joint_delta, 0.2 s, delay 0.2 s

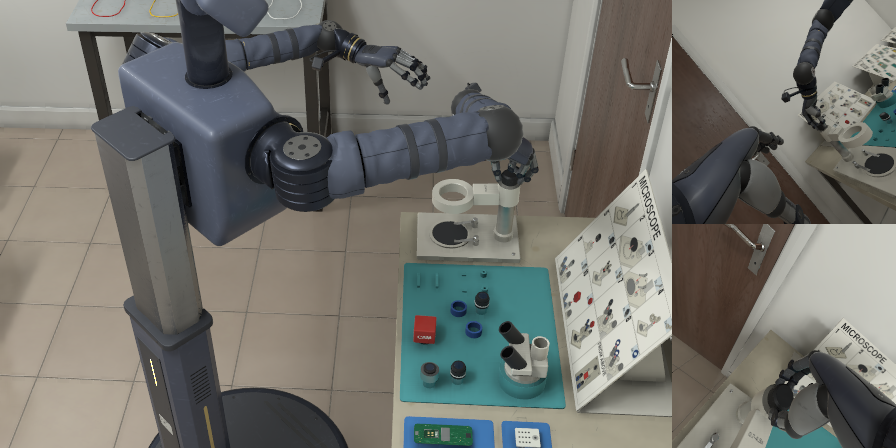R joints 94 30 -119 86 57 -71 112, 635 -219 968, 2 2 -100, 74 -67 0, 28, tips 16 23 124, 24 67 126, 6 66 125, -10 43 56, -22 42 51. L joints 49 36 -49 70 129 -52 -82, 629 109 1031, 22 -61 -76, -19 74 -65, 96, tips 15 12 123, 21 -106 124, 4 -106 125, -13 -107 122, -28 -104 102. Torso joints 792. Base. Camera -678 -1184 2255, 48 57 -66, 75 -66 -3

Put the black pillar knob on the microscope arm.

R440346556217700258762485t502513497i499492498m500494498r500500500l500500500 L500499500497501499498500 T501 B500500500
